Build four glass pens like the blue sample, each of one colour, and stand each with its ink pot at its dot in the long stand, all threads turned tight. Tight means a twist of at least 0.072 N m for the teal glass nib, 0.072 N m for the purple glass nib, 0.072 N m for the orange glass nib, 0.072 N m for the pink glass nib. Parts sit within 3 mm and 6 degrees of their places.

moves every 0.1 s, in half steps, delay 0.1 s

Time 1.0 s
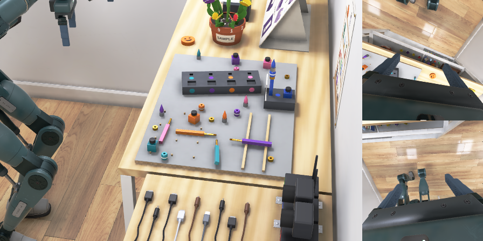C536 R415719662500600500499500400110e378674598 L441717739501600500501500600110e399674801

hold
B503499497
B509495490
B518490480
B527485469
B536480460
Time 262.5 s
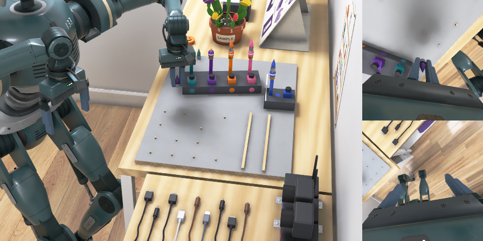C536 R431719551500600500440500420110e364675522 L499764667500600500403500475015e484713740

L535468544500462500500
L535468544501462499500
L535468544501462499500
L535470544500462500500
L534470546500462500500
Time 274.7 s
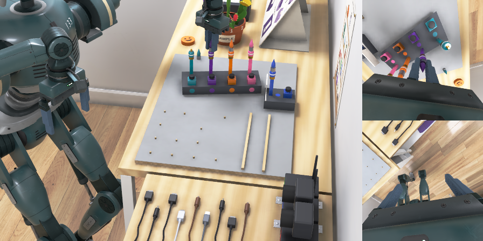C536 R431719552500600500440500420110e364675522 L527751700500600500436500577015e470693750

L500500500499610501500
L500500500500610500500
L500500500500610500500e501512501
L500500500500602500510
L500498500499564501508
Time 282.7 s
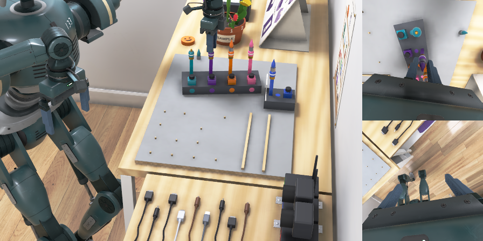C536 R431719552500600500440500420110e364675522 L527751700500600500529500596023e471695750

L500500500500390500500
L500500500501392499500
L500500500501390499500
L500500500500390500500
L500500500500390500500e504506498
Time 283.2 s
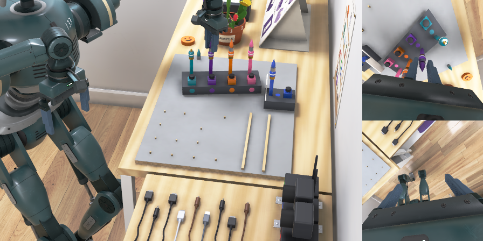C536 R431719551500600500440500420110e364675522 L526751700500600500434500575023e470693750

L500500500501390499500
L501500499501388499500
L500500500500390500500
L500500500500390500500
L500500500500388500500
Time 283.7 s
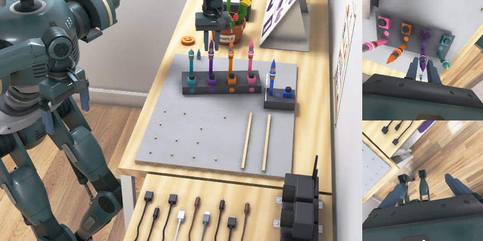C536 R431719551500600500440500420110e364675522 L527751700500600500401500483023e470693750

L500500500501388499500
L500500500503390500500
L500498500500392500500
L500500500500390500500
L500500500501392499500
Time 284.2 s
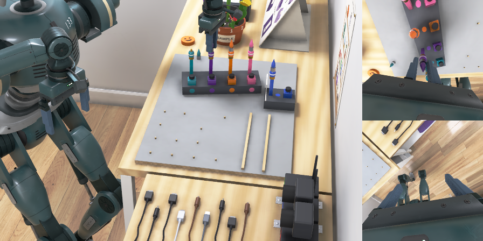C536 R431719551500600500440500420110e364675522 L527751700500600500464500407023e470692750

L500500500501392499500e500502500
L500500500500390500500
L500500500500390500500
L500500500501392501500
L500500500503390500500
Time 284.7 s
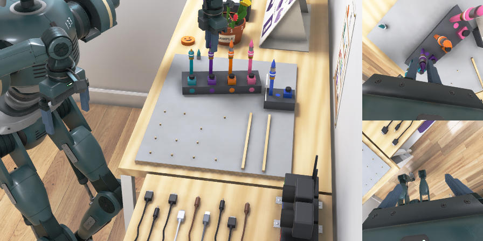C536 R431719552500600500440500420110e364675522 L527751700500600500560500420023e470691749

L500500500501390499500
L500500500501390499500
L500500500500390500500
L500500500500392500500
L500500500500398500500e501500499
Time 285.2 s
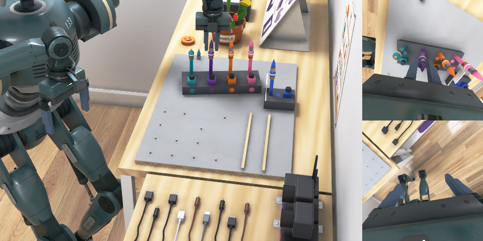C536 R431719552500600500440500420110e364675522 L527751700500600500598500519023e470688749

L499500499500434500500
L500500500
hold
hold
L500500500500500500493
hold
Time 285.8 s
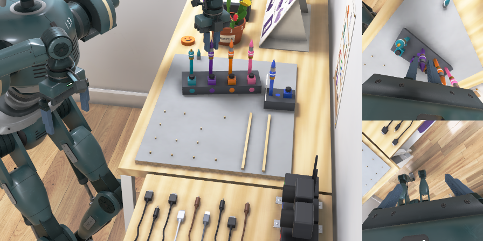C536 R431719551500600500440500420110e364675522 L527751700500600499589501546023e470688749

hold
L500500500500500500494
hold
hold
L500500500500508500500
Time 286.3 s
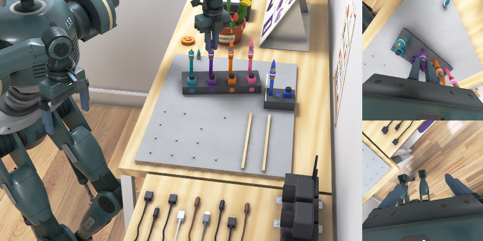C536 R431719552500600500440500420110e364675522 L527751700500600499589501546015e470688749

L500500500500546500494
L500500500500586500504
L500500500500606500500
L500500500500608500500
L500500500499608501500
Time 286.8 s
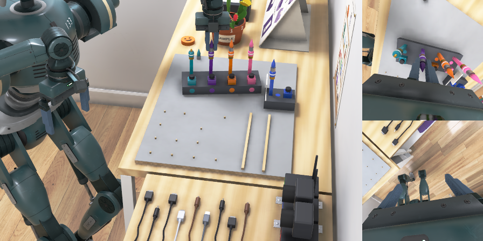C536 R431719552500600500440500420110e364675522 L527751700500600500600500495015e470689749

L500500500499608501500
L500500500500608500500
L500500500500610500500
L500500500500610500500
L499500501499608501500
